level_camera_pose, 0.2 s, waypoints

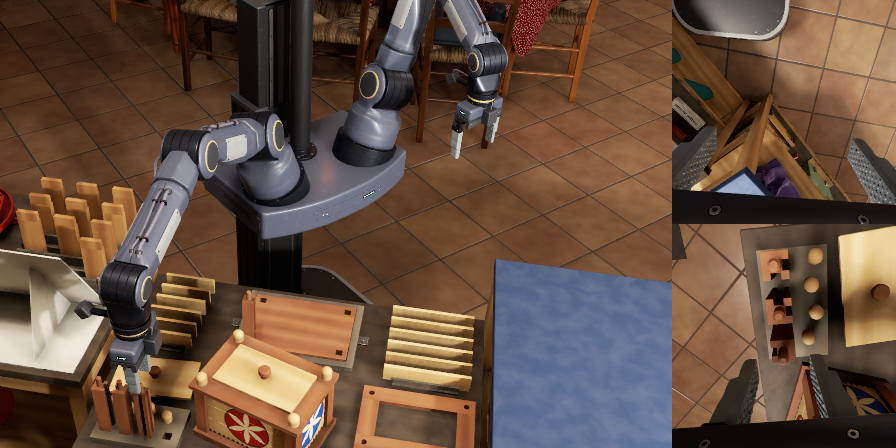R -307 1169 1022, 0 100 0, 16 0 99, 43. L 372 1068 1684, 0 100 0, 77 0 64, 110. Base. Camera 1350, 3 62 79, 100 -4 0
R423792506500600500516500599043 L593767671500600500577500564110 B500500500

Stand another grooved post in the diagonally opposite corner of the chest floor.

R423793505
